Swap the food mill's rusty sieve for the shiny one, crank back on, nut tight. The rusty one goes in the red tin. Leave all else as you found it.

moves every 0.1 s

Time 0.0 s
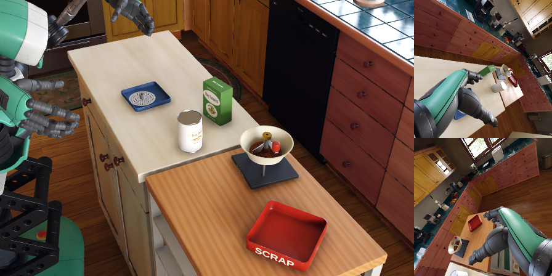C538 R437648467583536543541513410096t515488623i521606624m504606625r487607622l472604602e352697432 L452675615510528404407468481096t515512623i521394624m504394625r487393622l472396602e369715682

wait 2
Li501500500r500511501l500502501
Li502500500m501500500r500542494l502524507
Li502500500m502500500r502563467l506554496
Lr503551448l507561468
Ll505539455
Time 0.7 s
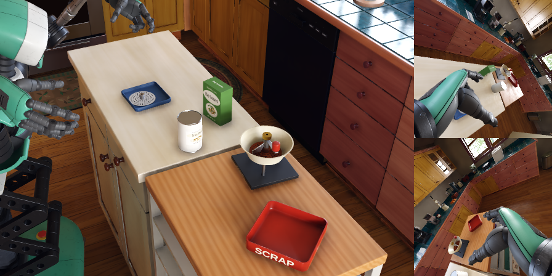C538 R437648467583536543541513410096t515488623i521606624m504606625r487607622l472604602e352697432 L452675615510528404407468481096t515512623i523395624m506394625r489457591l477450598e369715682

Ll501511465
Ll500499483
Lr500500495
hold
Ri501500500r500489501l500498501
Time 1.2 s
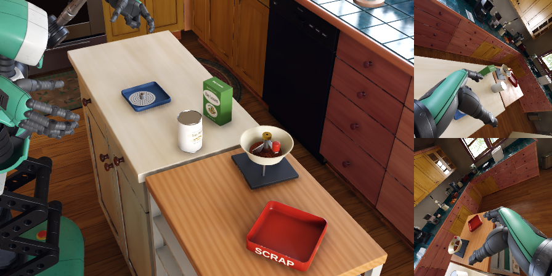C538 R437648467583536543541513410096t515488623i521606624m504606625r487607622l472604602e352697432 L452675615510528404407468481096t515512623i523394624m506394625r490460567l478461560e369715682

Ri502500500m501500500r500458494l502476507
Ri502500500m502500500r502437467l506446496
Rm502500500r503449447l507439468
Rr502476456l505461455
Rr501496479l501489465
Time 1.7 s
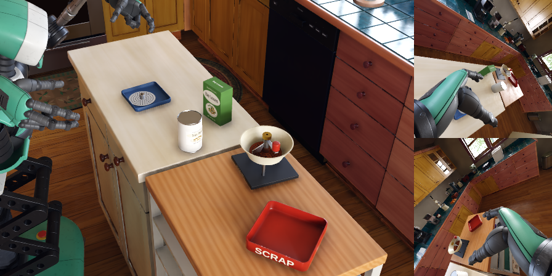C538 R437648467583536543541513410096t515488623i523606624m506606625r490540574l479538577e352697432 L452675615510528404407468481096t515512623i523394624m506394625r490460566l478461560e369715682

Rl500501483
Rr500500498
R499497500r500501496l501500497e496496501 L499496500
R497489500500500499500e490489502 L498488500500500499500e500492498
R495481499r500500498e485479501 L496479499e500485496
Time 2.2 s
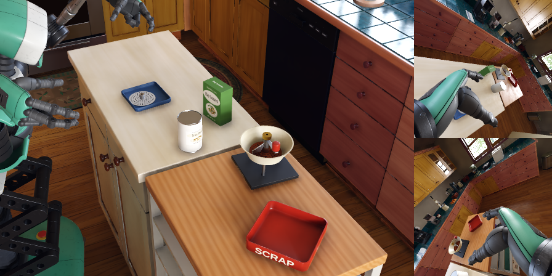C538 R436646467583535543541513410096t515488623i523606624m506606625r490540567l479539560e350695433 L452673615510528404407469481096t515512623i523394624m506394625r490460566l478461560e369714682

R495475499r500500499e484471500 L496473499e499478495
R497471499e486465500 L498470500e501474495
R500475500e489468499 L500476500e500477495
R502478500e490472499 L501479500e499479495
R502480501e490474499 L501481500e497479496
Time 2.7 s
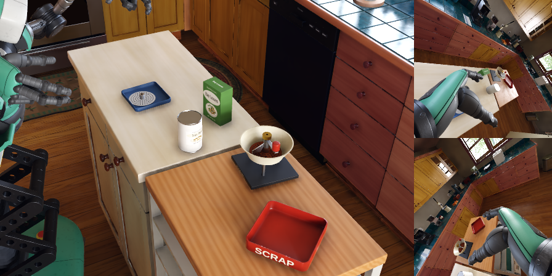C538 R435632467583535543541513410096t515488623i523606624m506606625r490540566l479539560e344679432 L450659615510528404407469481096t515512623i523394624m506394625r490460566l478461560e369702679

R500482500e491475499 L501482500e497481496
R500481500e491475499 L501481500e498481495
R501480500e491473499 L501481500e499480495
R503483500e491473499 L502485500e498482495
R503489501500500501500e488476500 L503491501e495485495
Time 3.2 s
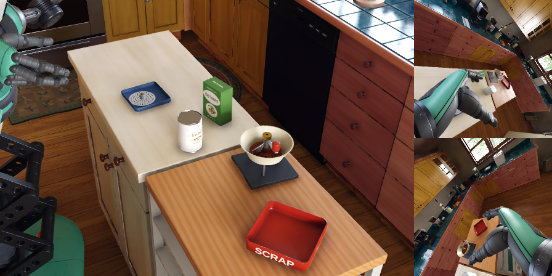C538 R436622467583535543541513410096t515488623i523606624m506606625r490540566l479539560e339665432 L451649615510528404407469481096t515512623i523394624m506394625r490460566l478461560e369692677

R503497501e490485501 L503498501500500501500e497493496
L501501500e500499498
Le502502500
hold
hold
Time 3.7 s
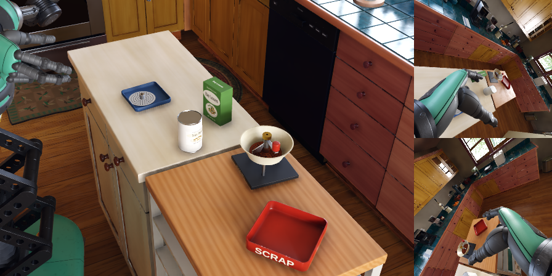C538 R437622467583536543541513410096t515488623i523606624m506606625r490540566l479539560e337661432 L452649615510528404407468481096t515512623i523394624m506394625r490460566l478461560e368691676

hold
B501496500
B503490501
B506482502
B509475503
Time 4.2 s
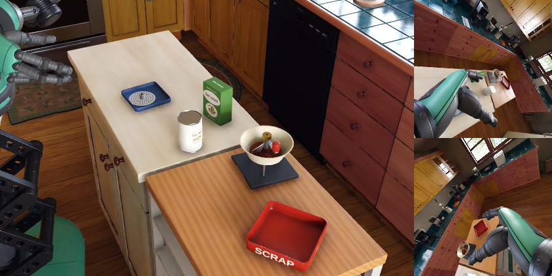C538 R438621465583536543541513410096t515488623i523606624m506606625r490540566l479539560e339661429 L453649613510527404407468481096t515512623i523394624m506394625r490460566l478461560e369690672

B512468504
B514462505
B516456505
B517451506
B519446507
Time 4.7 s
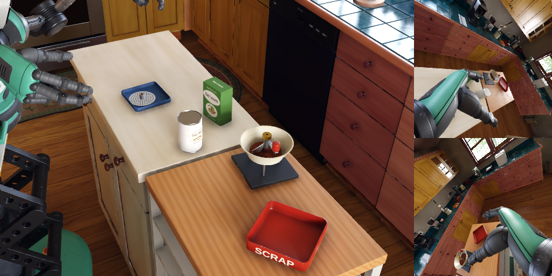C538 R451622447582536544542513410096t515488623i523606624m506606625r490540566l479539560e352661409 L463649596512528405407468480096t515512623i523394624m506394625r490460566l478461560e378690654

B521441507
B522437507
B523434508
B524432508
B525431508
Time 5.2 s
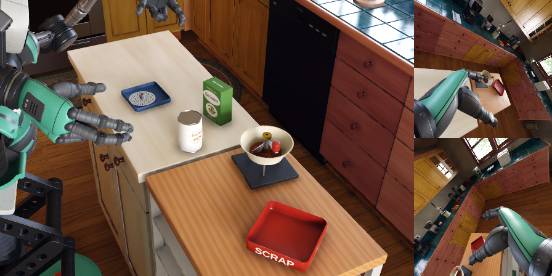C538 R471622419581536546545513412096t515488623i523606624m506606625r490540566l479539560e373661379 L479649568514528405408468477096t515512623i523394624m506394625r490460566l478461560e392690624

B525430508
B525430509
B525430509
B525431508
B524433507
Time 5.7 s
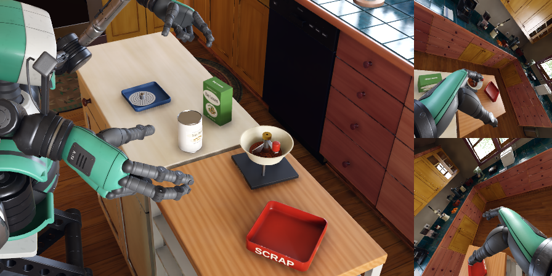C538 R494622389580536549548513413096t515488623i523606624m506606625r490540566l479539560e398661347 L498649538517528405409468474096t515512623i523394624m506394625r490460566l478461560e409690592

B523436507
B521440508
B520444507
B518449506
B516454505
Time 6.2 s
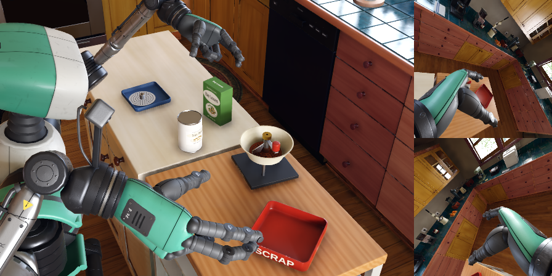C538 R515622364578536551550513414096t515488623i523606624m506606625r490540566l479539560e419661320 L514649514520528406409468472096t515512623i523394624m506394625r490460566l478461560e425690565

B514460505
B512466504
B510473503
B507479503
B505486502
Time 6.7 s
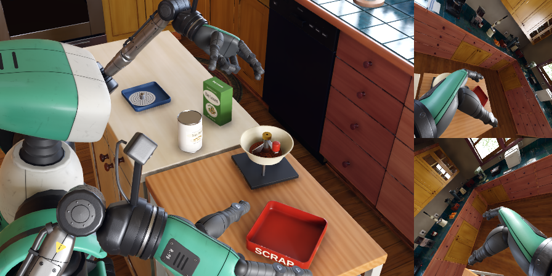C538 R526622351578536552551513415096t515488623i523606624m506606625r490540566l479539560e431661305 L524649500521528406410468471096t515512623i523394624m506394625r490460566l478461560e433690551

hold
hold
hold
hold
hold
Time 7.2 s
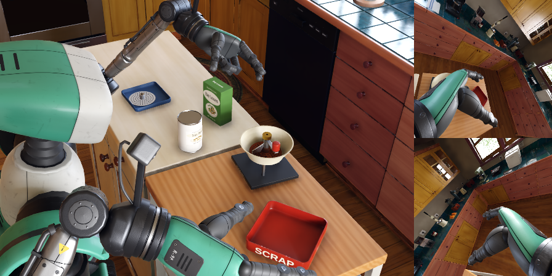C538 R526621351578536552551513415096t515488623i523606624m506606625r490540566l479539560e432661304 L524649500521528406410468470096t515512623i523394624m506394625r490460566l478461560e434690550

hold
hold
hold
hold
hold
